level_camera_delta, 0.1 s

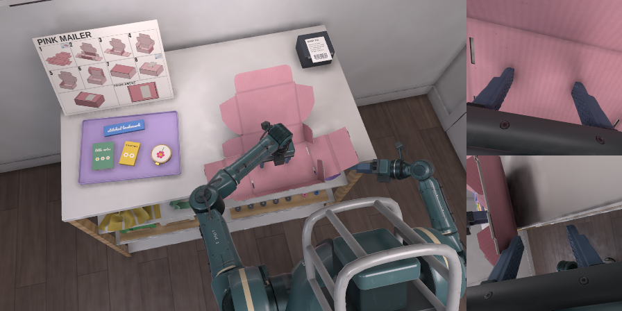R 409 1215 493, -79 56 25, 60 79 14, 60. L 123 1217 520, 0 100 1, 98 0 20, 80. Base. Camera 2032, -2 91 41, 100 2 0

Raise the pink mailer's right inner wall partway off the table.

R480462497500500499501 L499513497499500500501 B500500500
